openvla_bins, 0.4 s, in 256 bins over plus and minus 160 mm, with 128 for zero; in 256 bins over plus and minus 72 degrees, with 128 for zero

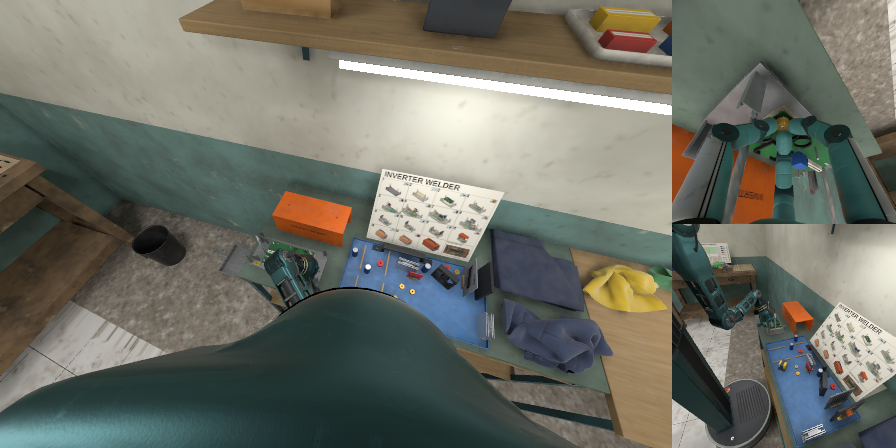R -126 176 849, -17 28 94, -99 -4 -17, 8, tips 0 -18 152, 13 7 151, -4 2 147. Base. Camera 852, 0 -54 -84

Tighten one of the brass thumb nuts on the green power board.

127 128 128 128 117 111 30 128 108 139 150 141 144 107 141 143 128 128 128
